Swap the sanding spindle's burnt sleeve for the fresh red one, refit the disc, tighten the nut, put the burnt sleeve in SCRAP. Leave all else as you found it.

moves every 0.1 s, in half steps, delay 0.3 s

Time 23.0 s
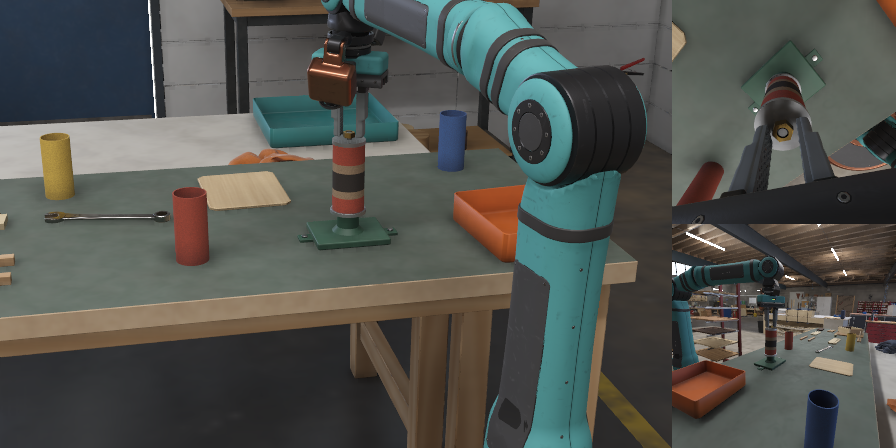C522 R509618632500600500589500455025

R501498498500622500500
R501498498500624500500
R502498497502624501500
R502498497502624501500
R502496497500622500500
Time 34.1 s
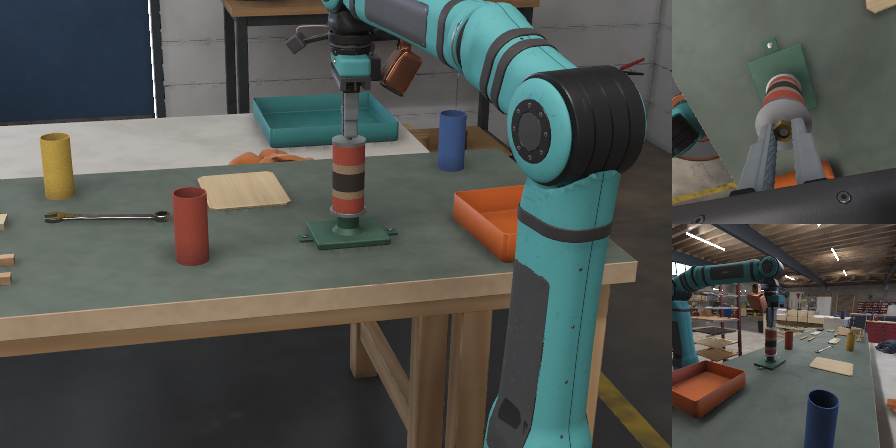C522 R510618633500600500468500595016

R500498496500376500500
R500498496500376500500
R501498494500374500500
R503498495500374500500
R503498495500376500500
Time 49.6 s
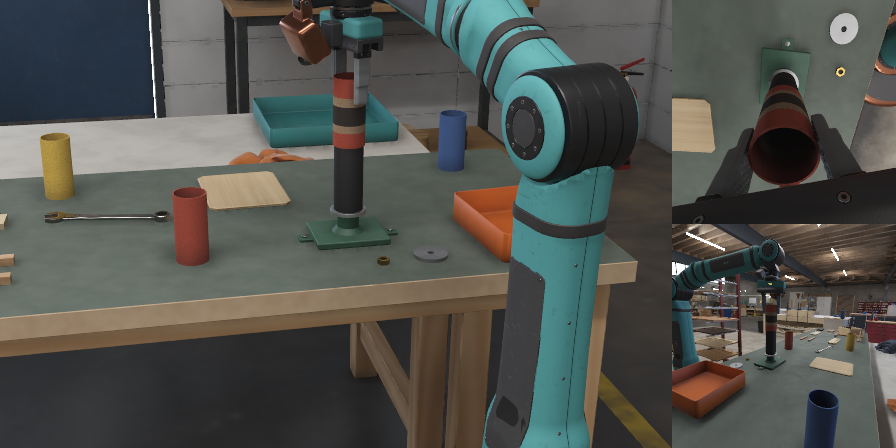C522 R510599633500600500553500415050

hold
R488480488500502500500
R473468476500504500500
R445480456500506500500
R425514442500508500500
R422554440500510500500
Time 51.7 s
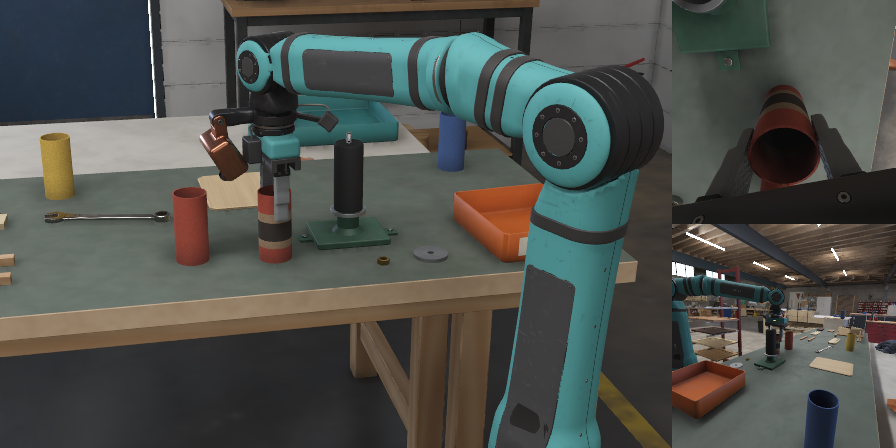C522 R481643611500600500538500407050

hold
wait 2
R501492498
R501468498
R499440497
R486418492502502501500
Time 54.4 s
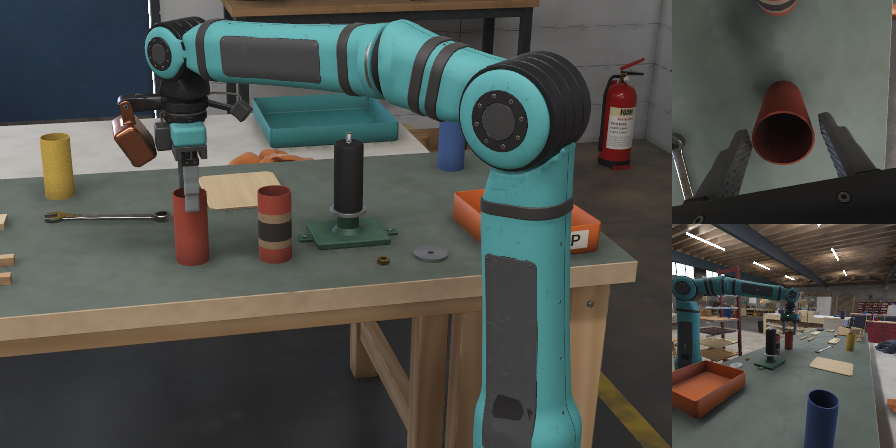C522 R449641608500600500525500403063

hold
hold
hold
R501498498500500500497
R501498498500500500496
hold
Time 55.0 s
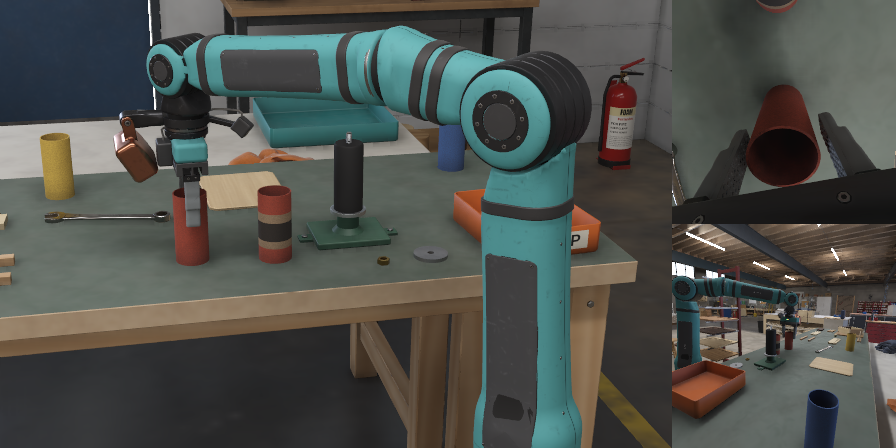C522 R449644608500600500525500403063

R504496498500500500497
hold
R504496498500500500497
R501498498
R501498498500500500497
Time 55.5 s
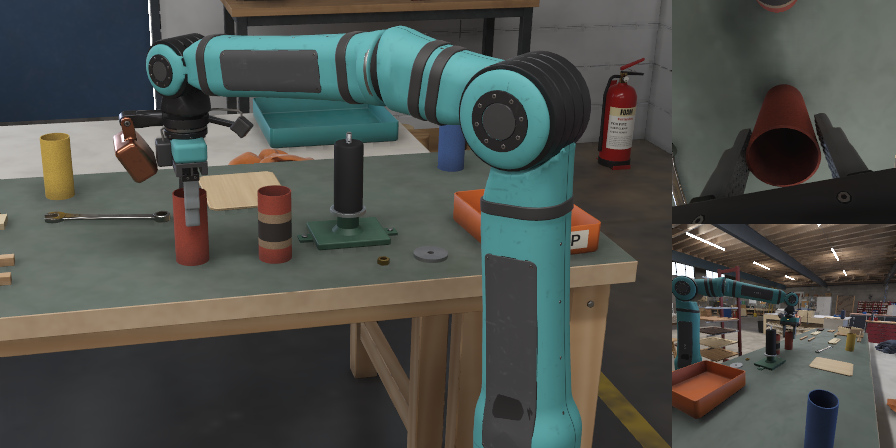C522 R449644608500600500525500403056

hold
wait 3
R503492499500498500500
R507468500500496500500
R512436503500492500500
R530406509500486500500
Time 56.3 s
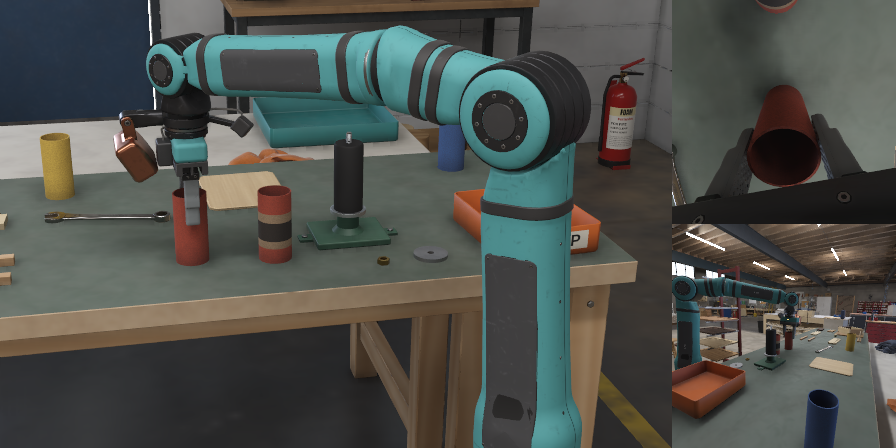C522 R449644608500600500526500403051

R549390516500480500500
R568386523500478500500
R579390528500478500500
R586400532500478500500
R593408536500476500500
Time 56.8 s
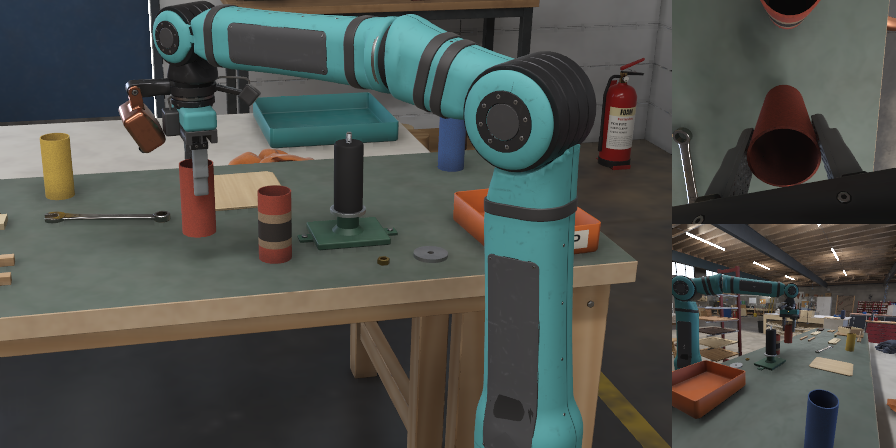C522 R455627611500600500535500406051

R601418539500476500500
R607426540501478498500
R610432542501478498500
R612438543501478498500
R616442544501478498500
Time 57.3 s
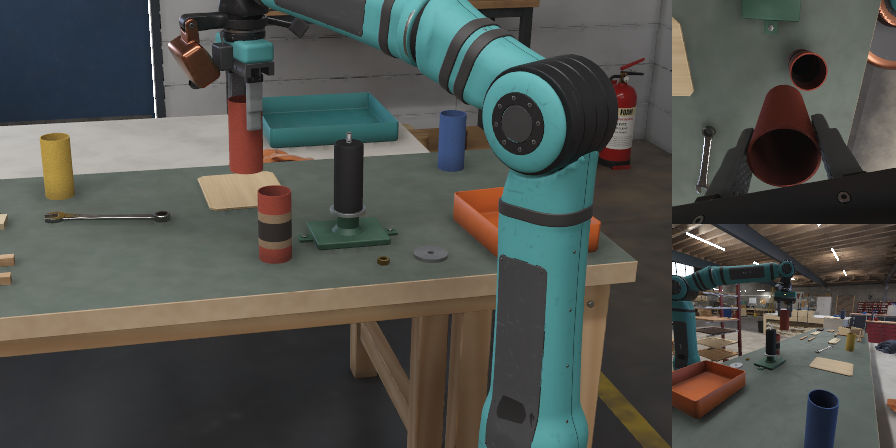C522 R477605620499600499553500415051

R616452544501478498500
R606478537501480498500
R588510533501482498500
R558538520501486498500
R530552512501490498500
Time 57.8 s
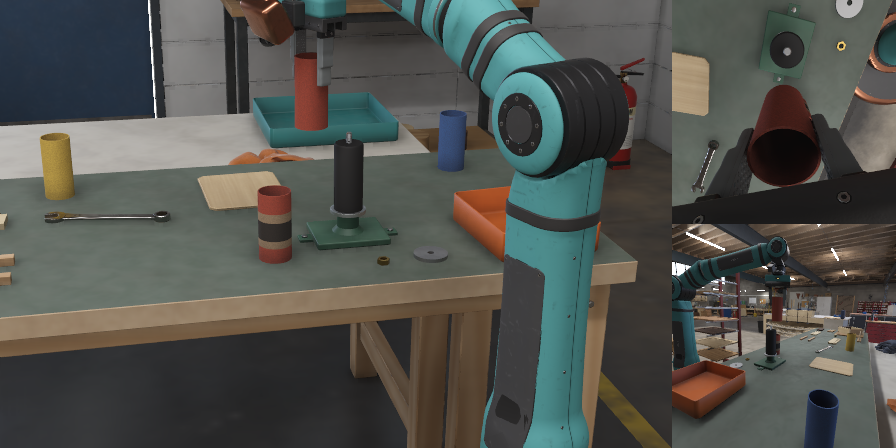C522 R500594629500600500565500424051

R511540502
R503520499
hold
hold
hold
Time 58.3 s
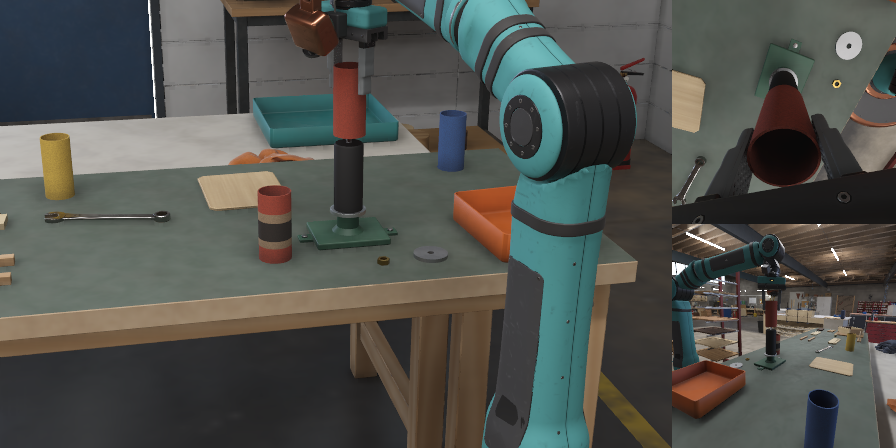C522 R510601633500600500572500430051

R501510498
R501522498
R501536498
R502544497
R502562497
R502580497
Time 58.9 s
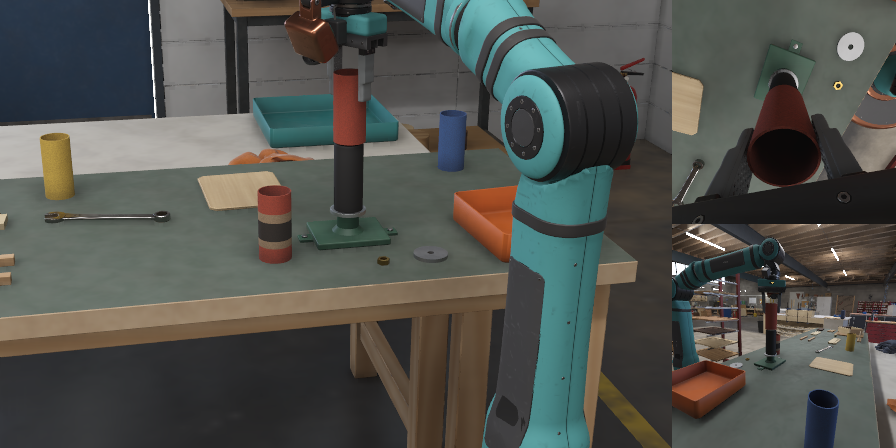C522 R510605633500600500572500430051

R501592498
R501594498
R501580498
R502560497
R502532497
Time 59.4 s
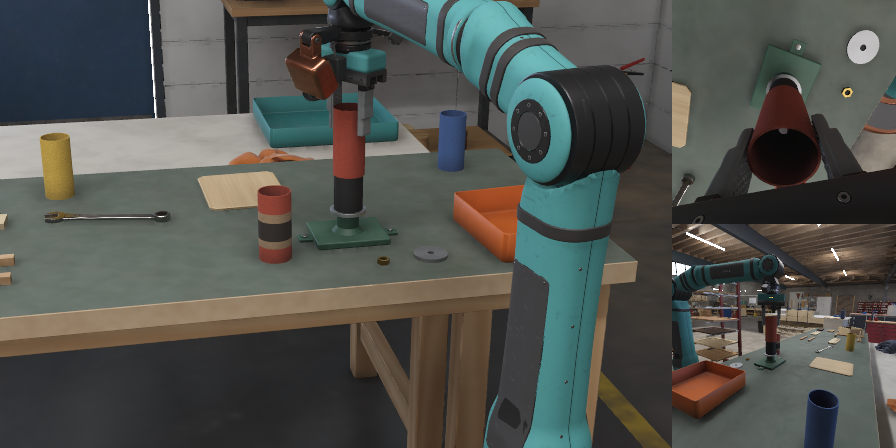C522 R510621633500600500572500430051

R502512497
hold
hold
R502500497500500500517
hold
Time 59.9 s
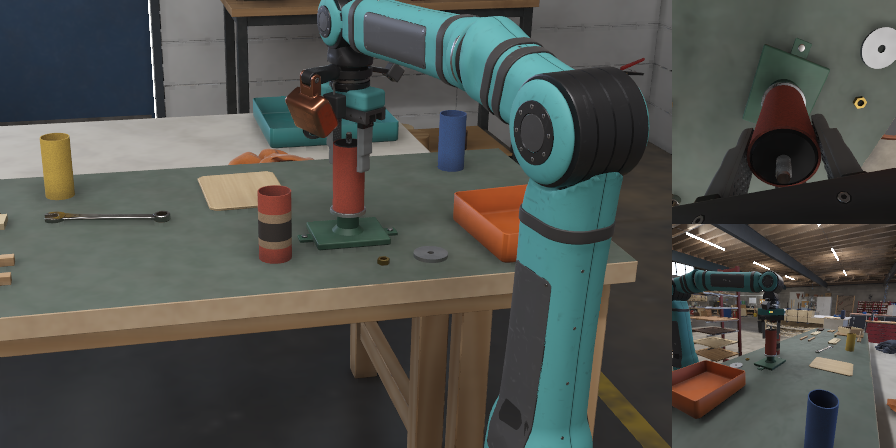C522 R510631633500600500572500430051

hold
hold
R501482498
R501458498
R501426498
R502402497
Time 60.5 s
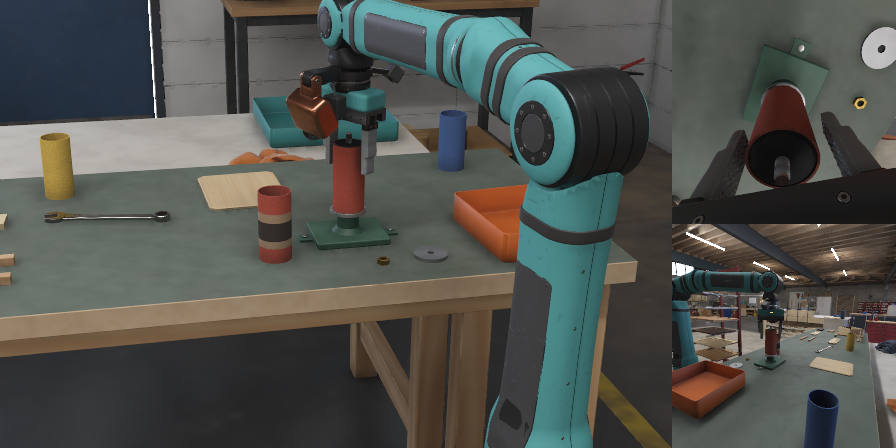C522 R510631633500600500572500430068

R510394492
R521404485
R540438473
R560482460
R575524450
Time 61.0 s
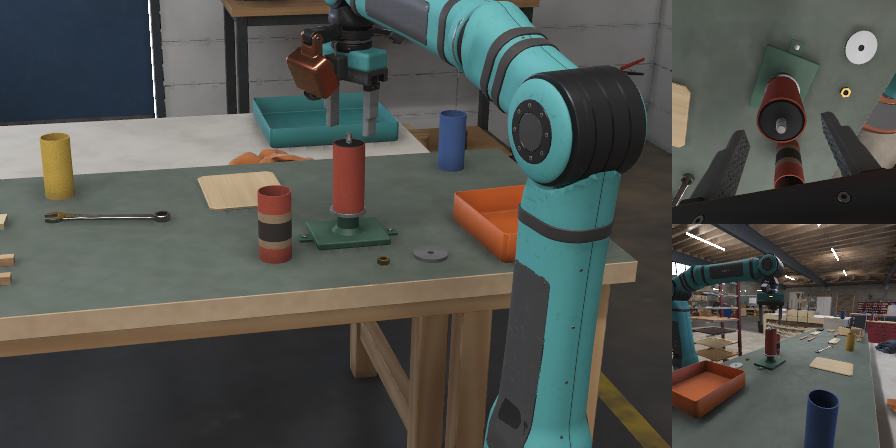C522 R511612632500600500572500430068

R581554449
R577574451
R571584454500500500500
R566592458
R558596463
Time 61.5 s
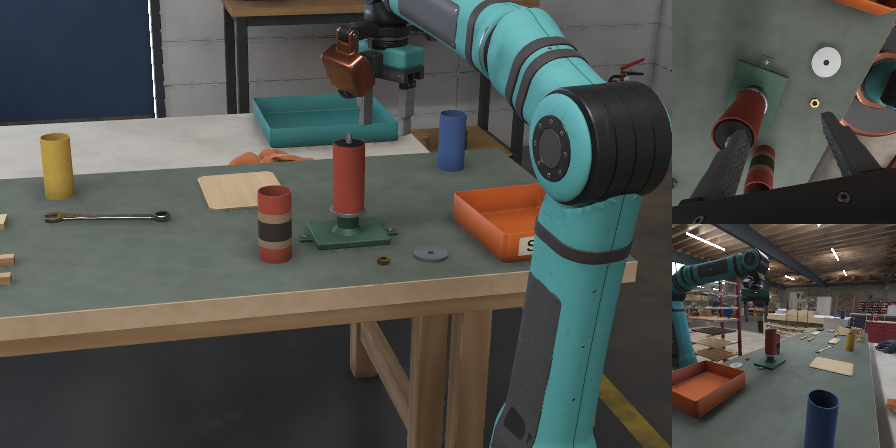C522 R528619621500600500572500430068

R552602469
R542604474
R531598479
R520582487
R511554493
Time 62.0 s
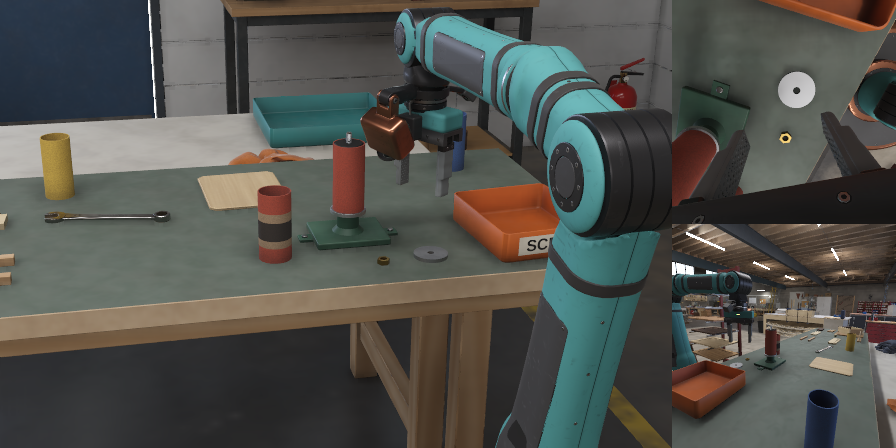C522 R540642614500600500572500430068

R505526496
R501506498
hold
hold
hold
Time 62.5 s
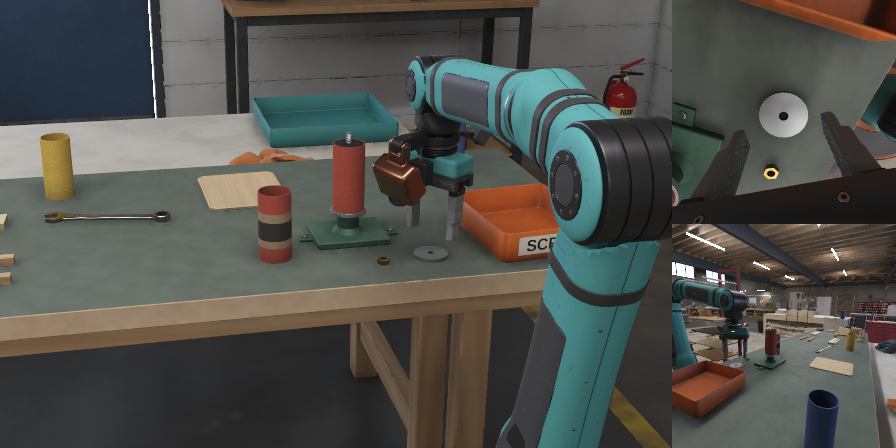C522 R542652613500600500572500430068

R499518497
R499538497
R499552497
R500546500
R501530498
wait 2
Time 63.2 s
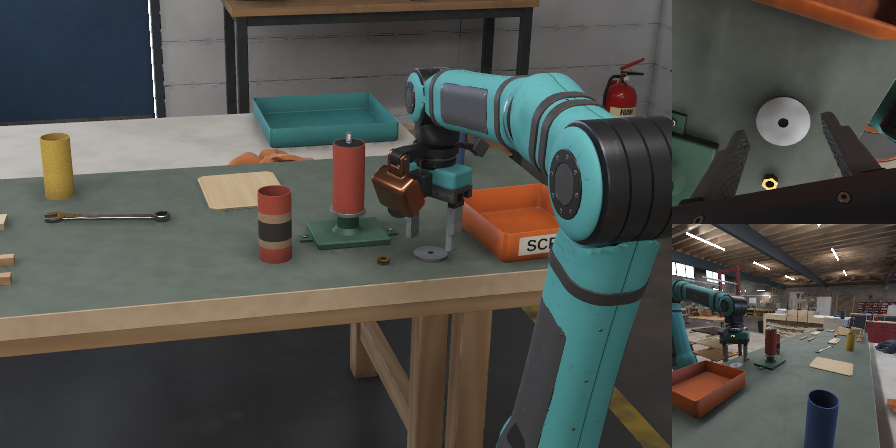C522 R542659613500600500572500430068

hold
hold
R499498497500500500460
R499498497500500500460
R501498498500500500460
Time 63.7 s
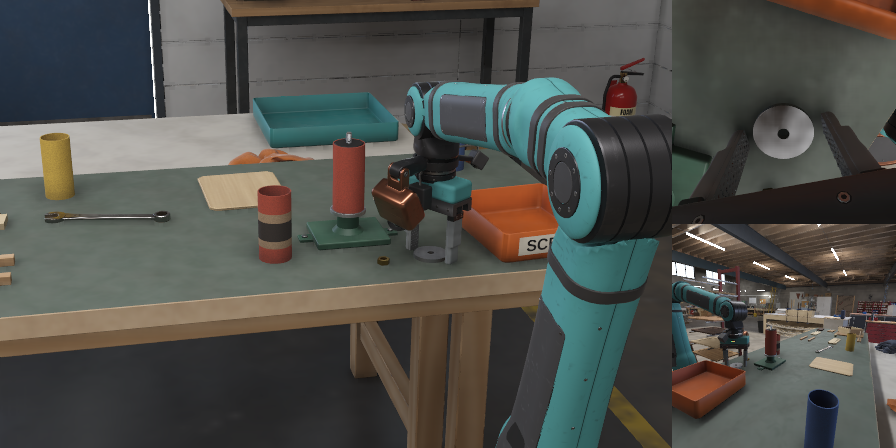C522 R542661613500600500572500430068

R500498500500500500490
R500482500500500500490
R497454501500500500490
R491418504
R480390509
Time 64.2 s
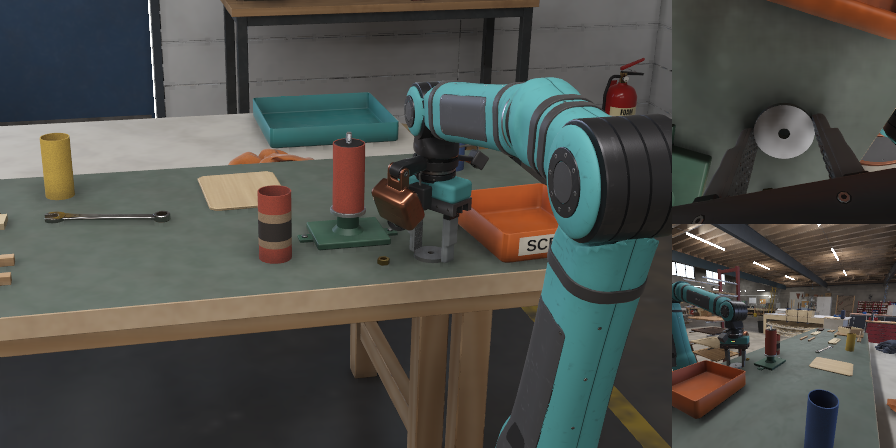C522 R542660613500600500572500430053

R472376515
R463372522
R456376525
R451380531
R440386536
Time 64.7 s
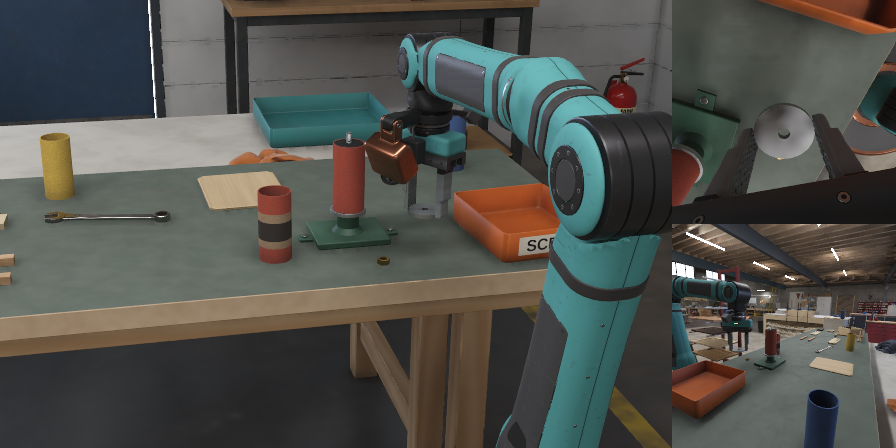C522 R537638616500600500572500430053

R430396541
R416418549
R404450556
R411488553
R433522541
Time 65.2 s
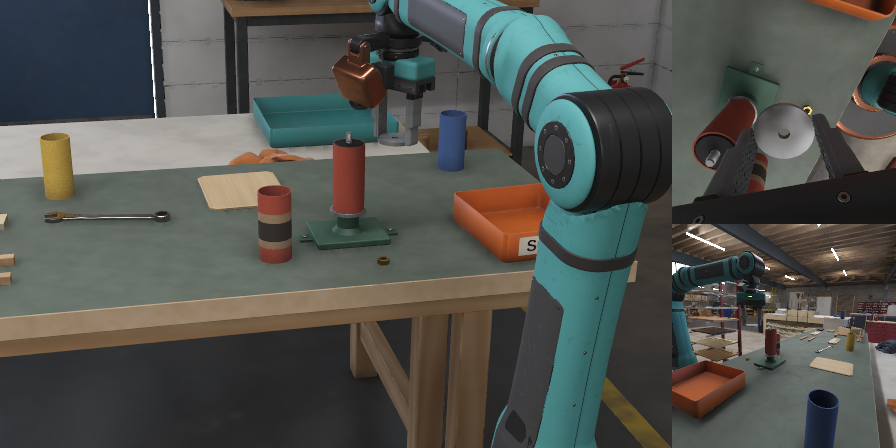C522 R523613624500600500572500430053

R461532521
hold
hold
R503500499
hold
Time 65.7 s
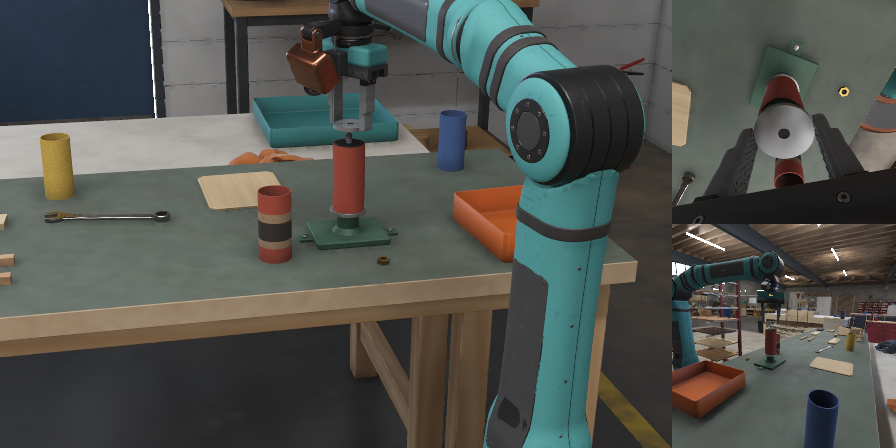C522 R509615633500600500572499430053

hold
hold
R501508498
R501518498
R501526498
R501524498
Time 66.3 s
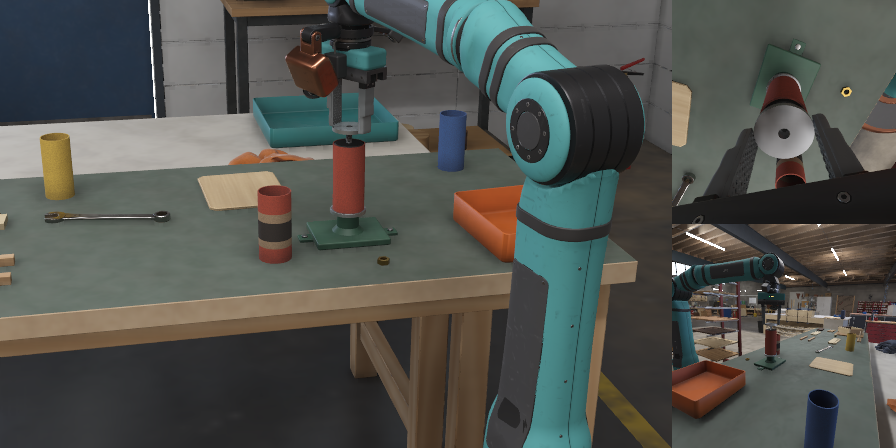C522 R510616633500600500572500430053

R502516497
hold
hold
hold
R501500498500500500513
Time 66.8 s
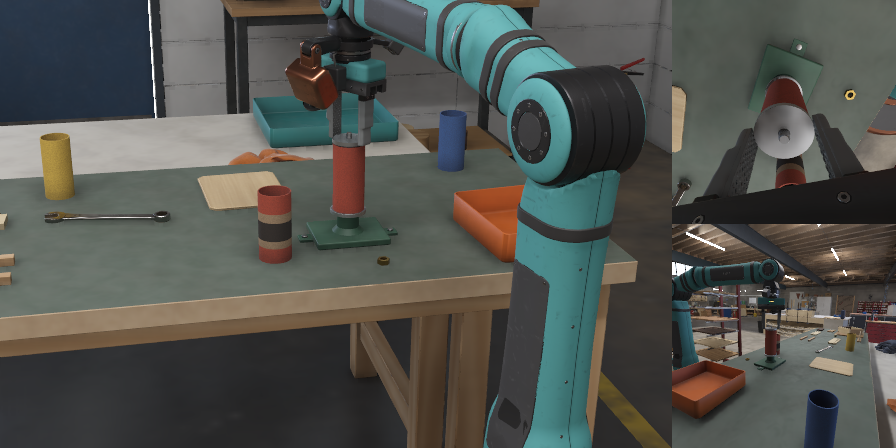C522 R510621633500600500572500430053

hold
hold
hold
R499492497
R499474494502496501500
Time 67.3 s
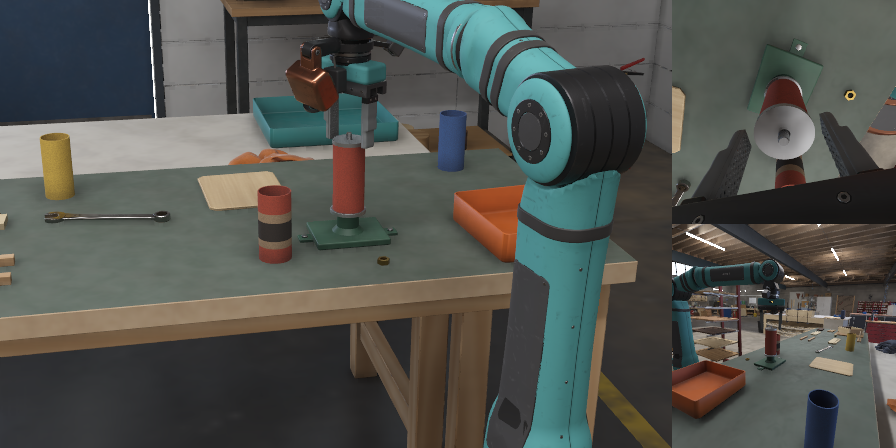C522 R510621633500600500572500430066

R499454486502492501500
R499450460500488500500
R501464430500482500500
R511498410500478500500
R524532407500476500466
R537566422500476500500
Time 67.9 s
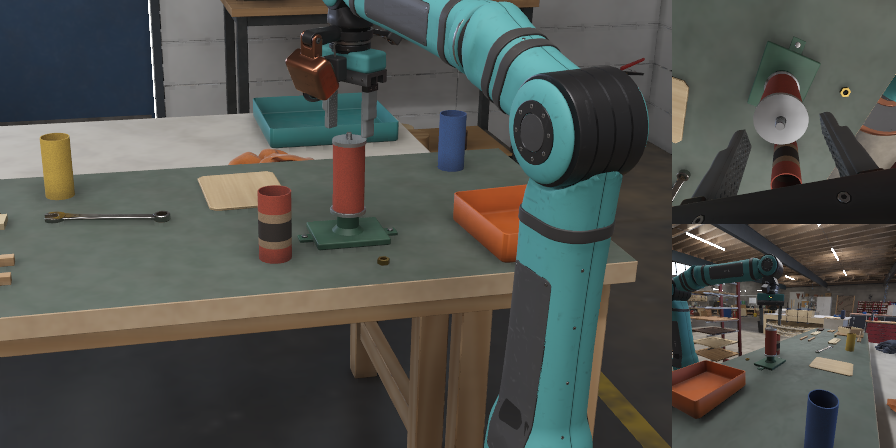C522 R509614627500600500576500435066

R542586439500474500500
R543598454500474500500
R542604462500474500500
R536606468500474500500
R530604474500476500500
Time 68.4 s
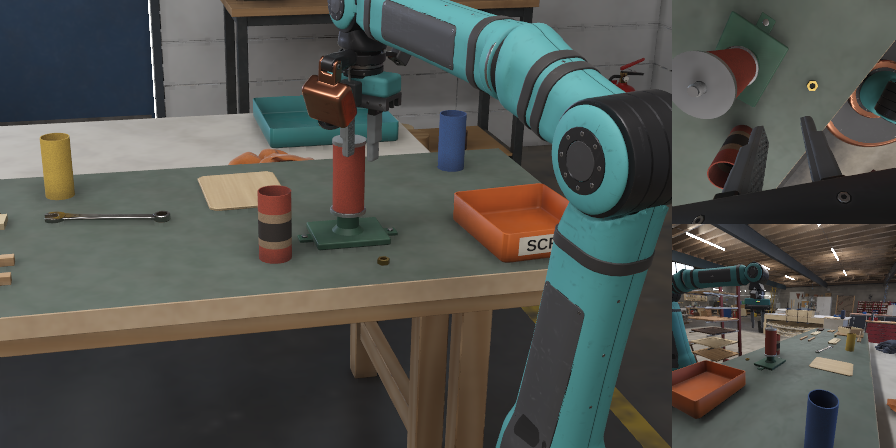C522 R516626612500600500587500450032

R520590482500480500500
R512568488500484500500
R506540494
hold
R502502497
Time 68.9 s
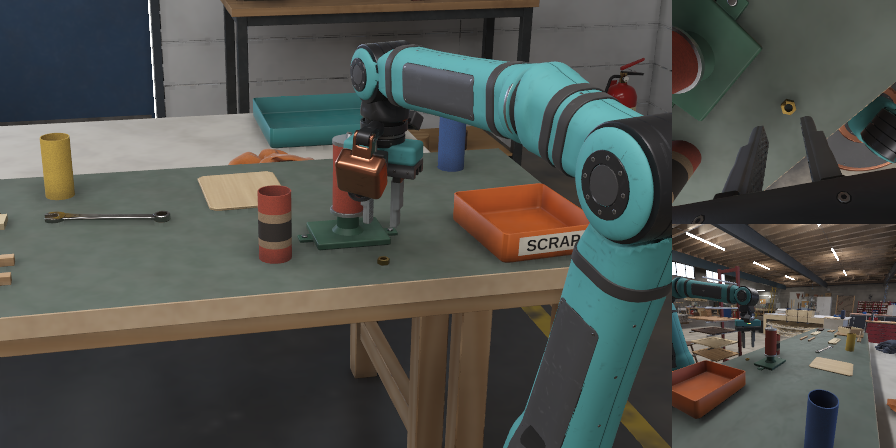C522 R522649606500600500594500467032

hold
hold
R501516498500502500497
R500534500
R500544500
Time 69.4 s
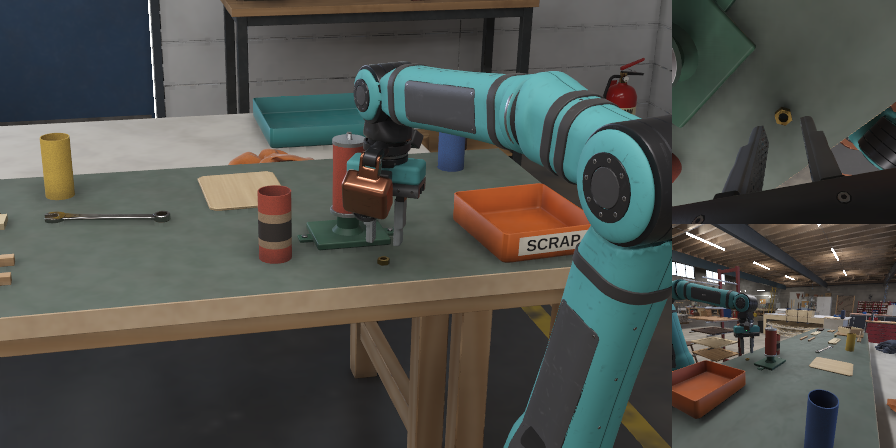C522 R523653605500600500595500469032

R499540497500502500500
R500526496
hold
hold
hold
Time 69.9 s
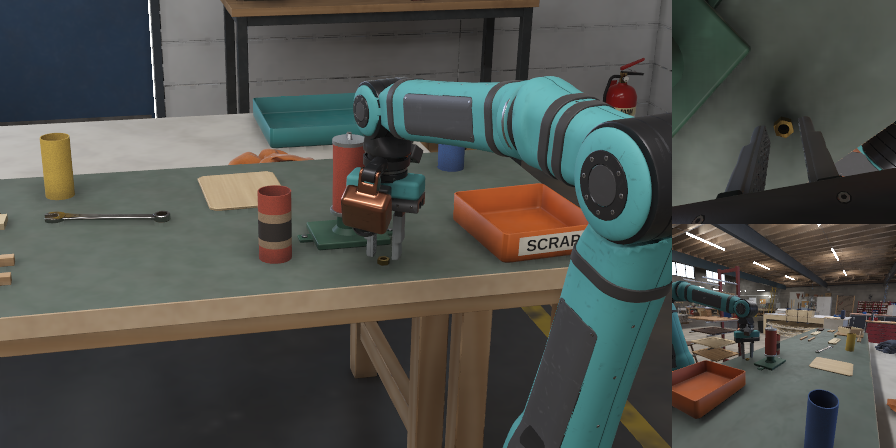C522 R523661605500600500595500468029

R501498498500500500471
hold
hold
hold
R500494500500498500500
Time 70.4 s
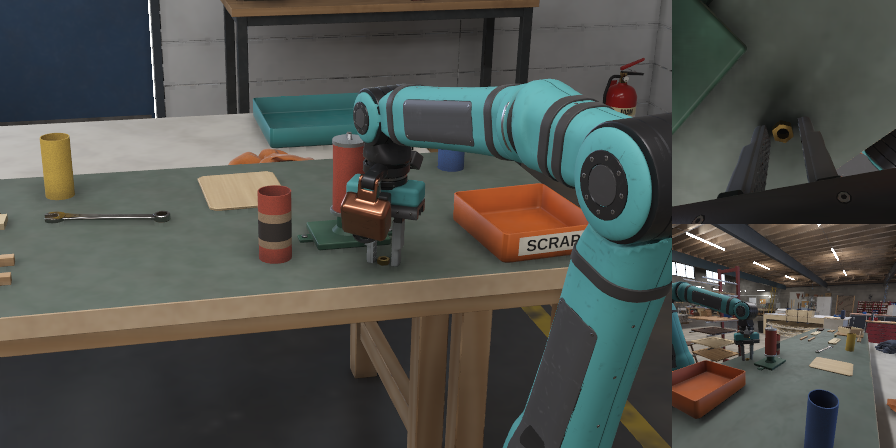C522 R523661605500600500595500468016

R500472500500494500500
R499444502500490500500
R495414509500482500500
R491394515500474500500
R486384527500470500500
R483384532500470500500
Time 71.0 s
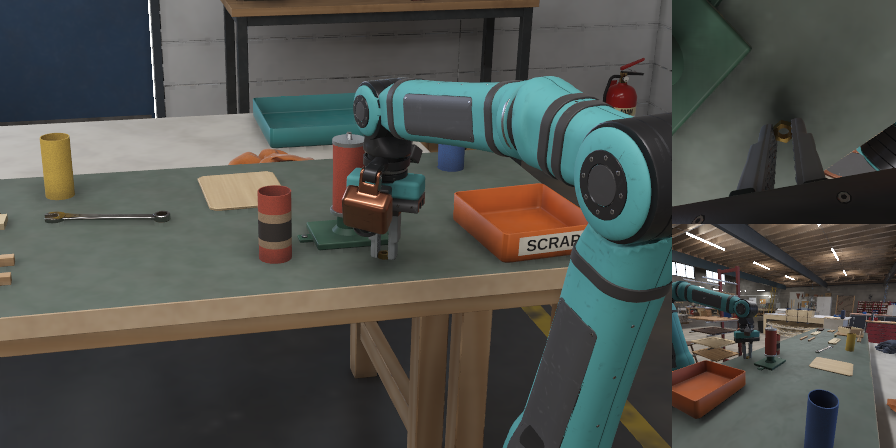C522 R523655606500600500596500472016

R479386539500470500500
R475390544500470500500
R472396553500470500500
R467406564500470500500
R463426576500470500500
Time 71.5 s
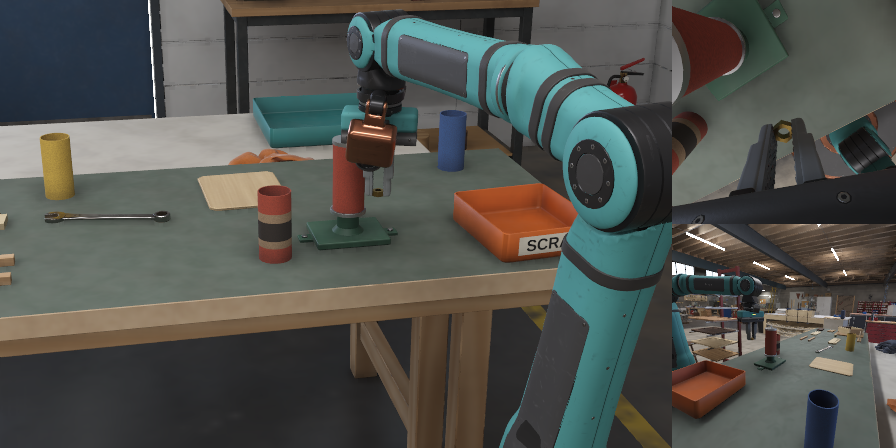C522 R519630613500600500600500494016

R460450581500472500500
R468486567500478500500
R480512544503486499500
R493518519503492499500
hold
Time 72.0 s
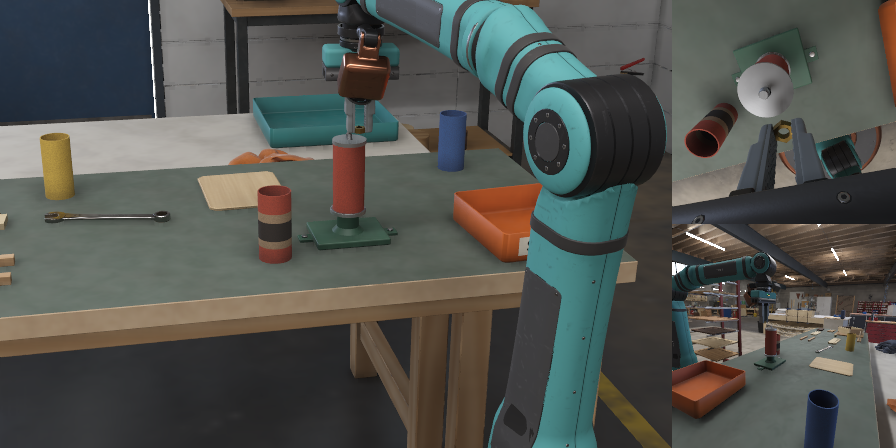C522 R511613628500600499599500517016

R500502500
hold
hold
R501508498
R502518497
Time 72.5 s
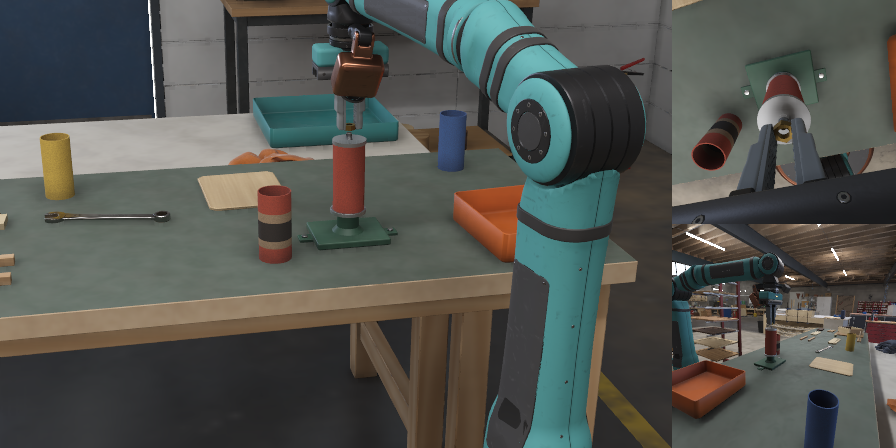C522 R509616633500600500598500522016

R502516497
hold
hold
R503502499500544500500
R503502499500586500500
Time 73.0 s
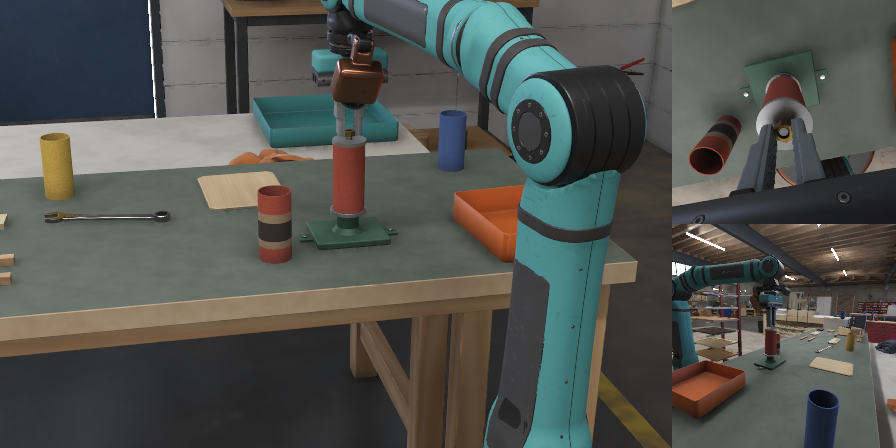C522 R509618633500600500598500522016

R503502499500618500500
R503502499500624500500
R503502499500626500500
R504502498500626500500
R504502498500626500500
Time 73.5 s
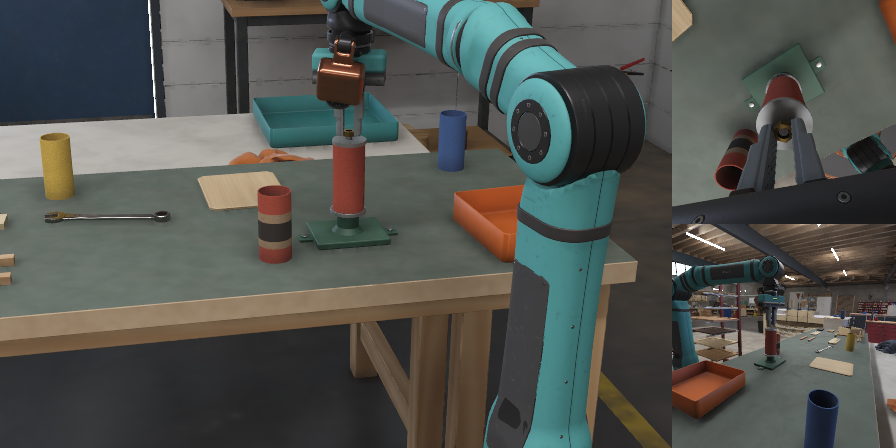C522 R509618633500600500593500462016

R504502498500626500500
R504502498500626500500
R504502498500626500500
R504502498500626500500
R504502498500626500500
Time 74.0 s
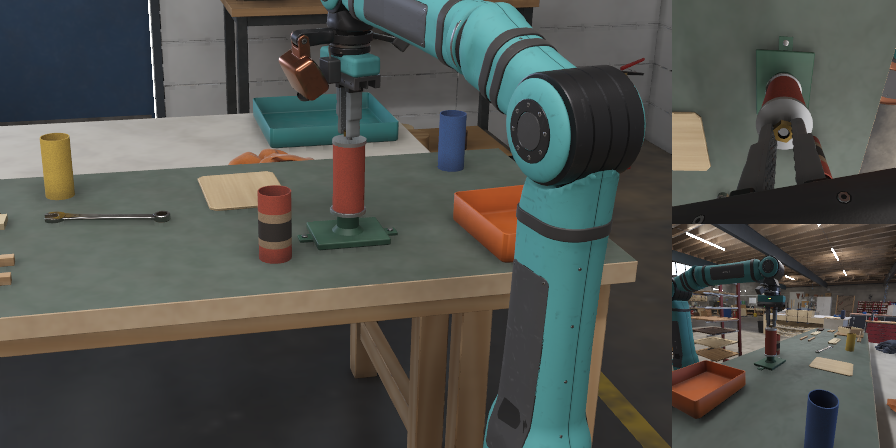C522 R509618633500600500530500405016

R504500498500626500500
R504500498500626500500
R504500498500626500500
R504500498498626499500
R504500498498626499500
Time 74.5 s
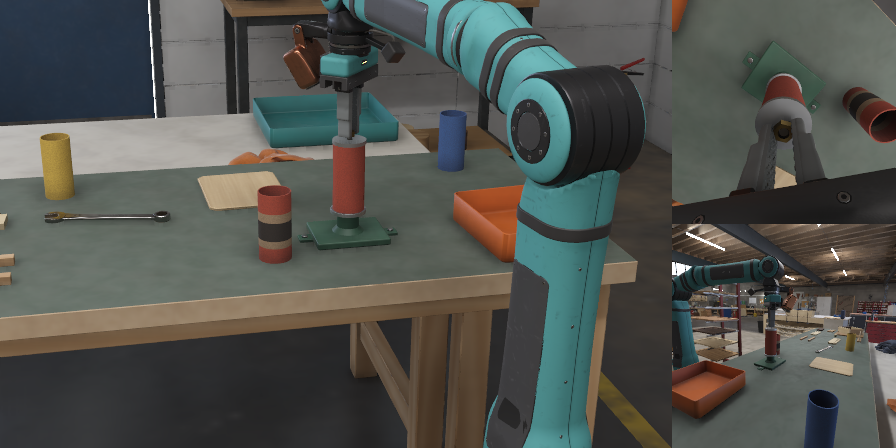C522 R509618633499600500438500421016

R502500497498626499500
R502498497501626498500
R502498497500624500500
R502498497498624499500
R502498497498624499500
